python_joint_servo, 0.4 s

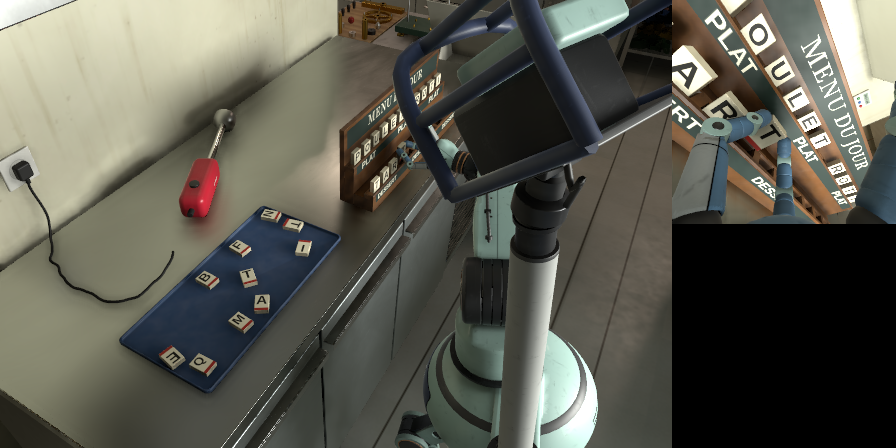R joints 85 57 96 112 88 -91, 247 -591 115, 97 -26 1, -23 -84 48, 92, tips 0 -25 146, 98 57 127, -21 13 147. Torso joints 268. Base. Camera 42 705 971, 23 -71 -66, -96 -29 -1
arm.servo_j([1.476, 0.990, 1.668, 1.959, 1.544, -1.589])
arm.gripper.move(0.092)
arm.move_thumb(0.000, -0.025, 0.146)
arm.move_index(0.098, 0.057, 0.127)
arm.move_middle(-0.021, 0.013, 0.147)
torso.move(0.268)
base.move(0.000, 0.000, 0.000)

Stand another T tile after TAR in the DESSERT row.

arm.servo_j([1.475, 1.033, 1.649, 1.959, 1.555, -1.613])
arm.gripper.move(0.077)
arm.move_thumb(0.000, -0.019, 0.144)
arm.move_index(0.097, 0.056, 0.126)
arm.move_middle(-0.015, 0.004, 0.143)
